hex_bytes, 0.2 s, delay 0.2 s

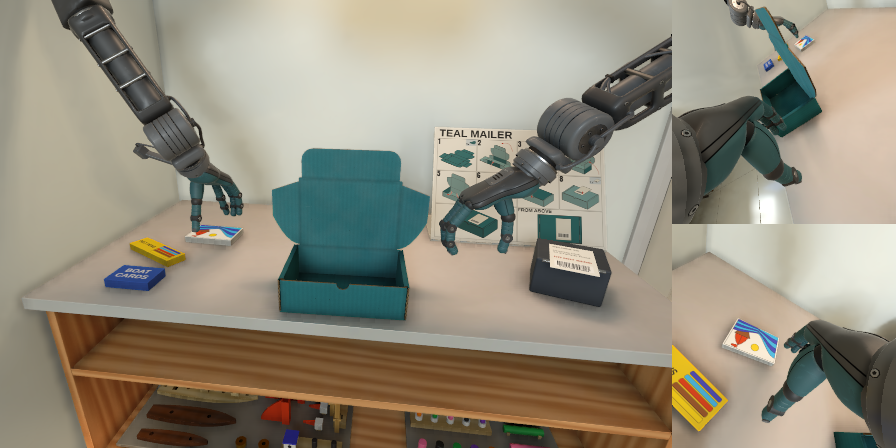R -267 299 796, 1 100 -1, 35 0 94, 96, tips 15 -11 123, 21 104 125, 4 105 126, -13 106 122. L 242 260 589, 0 100 0, 100 0 -9, 71, tips 15 -4 125, 21 -89 126, 4 -90 126, -13 -90 121. Base. Camera 387, 1 36 93, 100 -2 0

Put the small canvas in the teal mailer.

8BB9358378087F2731000800800800800800800800800800800800800800800800800800800446800800800800800800800800800800800800800800800
